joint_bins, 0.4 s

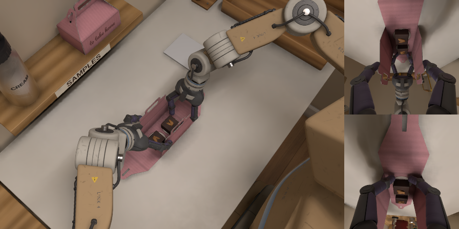R joints 111 5 -124 79 -39 24 -6, 471 -32 19, 5 35 -94, -100 2 -5, 29, tips 0 -23 146, 0 22 147. L joints 102 31 -94 85 -55 28 -25, 468 82 110, 0 -65 -76, 100 0 0, 94, tips 0 55 146, 0 -56 146. Torso joints 374. Base. Camera 185 349 1003, 28 -34 -90, -75 -66 2

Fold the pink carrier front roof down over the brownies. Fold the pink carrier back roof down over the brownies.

128 126 128 121 126 137 127 50 128 129 127 128 128 128 128 126 128 126 128 129 127 133 128 121 128 128 144 128 128 128 128 128
